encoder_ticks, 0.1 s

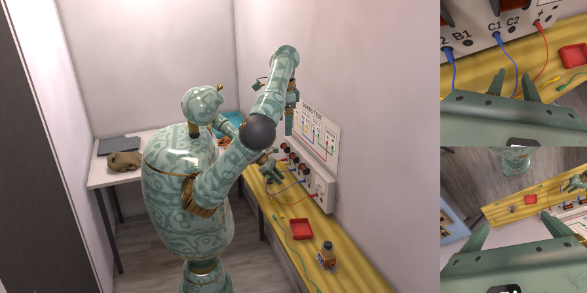R joints 150 23 -99 84 -92 140 -168, 333 -101 587, 0 0 -100, 0 100 0, 110. L joints 47 80 -78 125 43 -36 -129, 417 304 100, 60 -29 -74, -46 -89 -2, 36. Torso joints 432. Base. Camera 80 -1139 1072, 3 89 -46, 99 -8 -8
3757,2306,926,2998,998,3642,134,110,2581,2961,1164,3466,2535,1635,584,36,432,0,0,2048

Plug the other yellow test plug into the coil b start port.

3757,2306,926,2998,998,3641,134,110,2590,2903,1145,3476,2564,1622,508,36,432,0,0,2048
